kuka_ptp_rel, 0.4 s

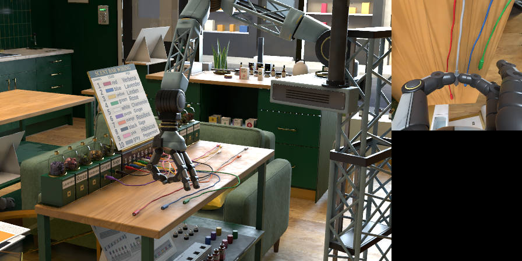R joints -24 64 38 110 -67 24 -88, 374 535 941, -12 17 -98, -96 -26 7, 3, tips 0 -14 158, 30 97 175, 0 12 160, -30 94 177. Torso joints 753. Base. Camera -1015 1937 1569, 65 -73 -22, -74 -67 2

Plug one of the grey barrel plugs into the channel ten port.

PTP_REL {A1 9.74, A2 -3.53, A3 6.73, A4 1.32, A5 9.79, A6 5.47, A7 0.65}
GRIP(0.0)
SET_thumb({thumb_x 0.0, thumb_y 2.9, thumb_z -2.4})
SET_index({index_x 0.0, index_y -2.8, index_z 1.0})
SET_middle({middle_x 0.0, middle_y -3.9, middle_z -3.6})
SET_torso({t1 -1.1})
